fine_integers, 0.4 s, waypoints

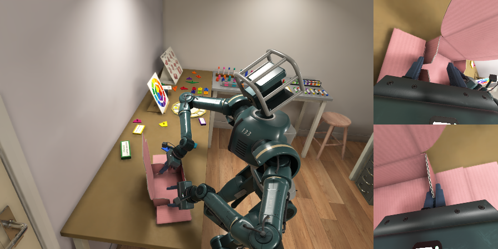R 473 -99 26, 61 2 -79, 4 -100 0, 2. L 442 132 80, 62 -50 -61, 3 -75 66, 59. Base. Camera 494 873 916, -12 -84 -52, -99 11 5
47301,-9921,2582,-29626,-562,-10065,231,44201,13194,7983,23227,3402,7888,5911,0,0,0

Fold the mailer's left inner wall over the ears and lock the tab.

47166,-9966,1683,-29518,-599,-10201,12,44329,11788,7302,25712,2620,8579,5900,-3,1,2
